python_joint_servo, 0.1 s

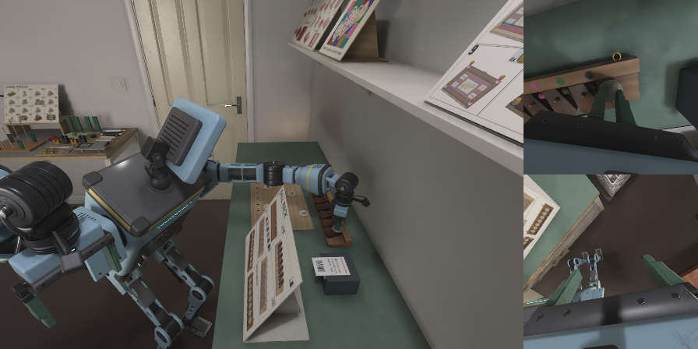R joints 33 136 30 91 140 -109 23, 376 -381 385, 0 0 -100, 0 -100 0, 110. L joints 124 29 -75 37 -102 100 12, 688 377 68, -1 0 -100, 7 -100 -1, 17. Torso joints 310. Base. Camera 794 -489 793, -41 76 -51, 88 47 0
right.servo_j([0.574, 2.366, 0.524, 1.594, 2.438, -1.903, 0.405])
right.gripper.move(0.110)
left.servo_j([2.156, 0.505, -1.304, 0.654, -1.787, 1.749, 0.203])
left.gripper.move(0.017)
torso.move(0.310)
base.move(0.000, 0.000, 0.000)

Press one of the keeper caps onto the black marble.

left.servo_j([2.145, 0.510, -1.304, 0.669, -1.786, 1.741, 0.212])
left.gripper.move(0.000)
